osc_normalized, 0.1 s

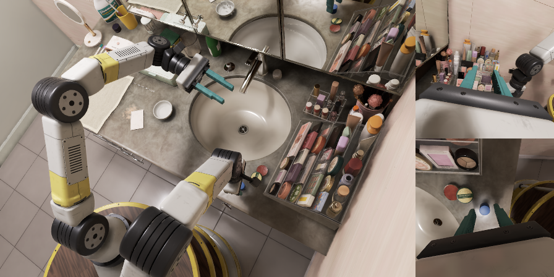R 544 44 859, 0 0 -100, -75 -66 0, 48. L 668 223 1121, 32 -92 -21, -94 -33 0, 39. Camera 531 -258 1937, 2 44 -90, 80 -54 -25

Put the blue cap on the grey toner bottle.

[-0.001, -0.001, -0.028, 0.000, 0.000, 0.000, 0.13, 0.000, 0.000, 0.000, 0.000, 0.000, 0.000, 0.29]
